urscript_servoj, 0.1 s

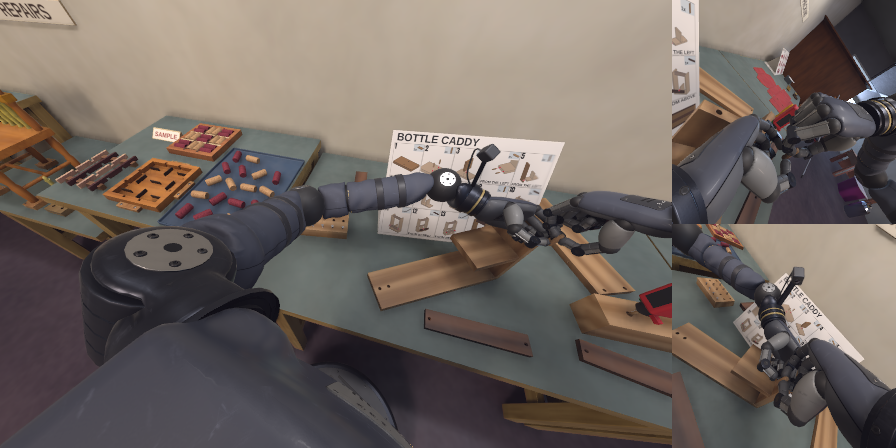R joints 72 43 -56 103 87 -71 -4, 542 -102 236, 1 12 -99, 52 85 11, 0, tips 18 36 106, 19 54 108, 7 45 62, -10 42 56, -22 41 51. L joints 56 22 -59 83 120 -39 30, 537 -108 226, -52 -85 -8, -85 51 13, 6, tips 17 -32 106, 18 -63 107, 7 -44 73, -10 -42 63, -22 -40 57. Torso joints 662. Base. Head 40 51. Camera 109 49 568, 48 41 -77, 64 -77 0
servoj([1.2575, 0.7537, -0.9690, 1.7929, 1.5182, -1.2412, -0.0645]) # right
rq_move(255) # right
set_thumb([0.018, 0.036, 0.106]) # right
set_index([0.019, 0.054, 0.108]) # right
set_middle([0.007, 0.045, 0.062]) # right
set_ring([-0.010, 0.042, 0.056]) # right
set_little([-0.022, 0.041, 0.051]) # right
servoj([0.9786, 0.3891, -1.0354, 1.4539, 2.0912, -0.6865, 0.5302]) # left
rq_move(238) # left
set_thumb([0.017, -0.032, 0.106]) # left
set_index([0.018, -0.063, 0.107]) # left
set_middle([0.007, -0.044, 0.073]) # left
set_ring([-0.010, -0.042, 0.063]) # left
set_little([-0.022, -0.040, 0.057]) # left
set_torso([0.662])
set_base([0.000, 0.000, 0.0000])
set_head([0.6993, 0.8861])

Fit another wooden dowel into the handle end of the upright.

rq_move(254) # right
set_thumb([0.018, 0.039, 0.104]) # right
set_index([0.020, 0.050, 0.105]) # right
set_little([-0.021, 0.041, 0.051]) # right
servoj([0.9784, 0.3879, -1.0332, 1.4491, 2.0931, -0.6902, 0.5265]) # left
set_index([0.018, -0.062, 0.107]) # left
set_middle([0.007, -0.044, 0.074]) # left
set_ring([-0.010, -0.042, 0.065]) # left
set_little([-0.021, -0.040, 0.058]) # left
set_base([0.000, 0.000, 0.0003])
set_head([0.6970, 0.8867])
